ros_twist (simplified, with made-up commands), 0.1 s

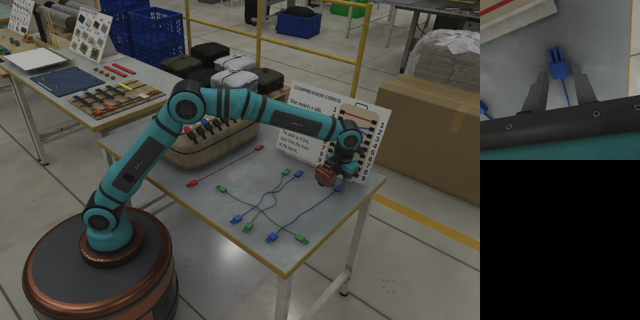R 888 -367 23, 0 0 -100, 32 -95 0, 34. Camera 107 -1217 884, 34 76 -56, 91 -41 0

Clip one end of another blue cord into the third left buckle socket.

twist: {linear: {x: -0.003, y: -0.003, z: 0.003}, angular: {x: 0.02, y: 0.01, z: 0.01}}
gripper: {position: 0.034}
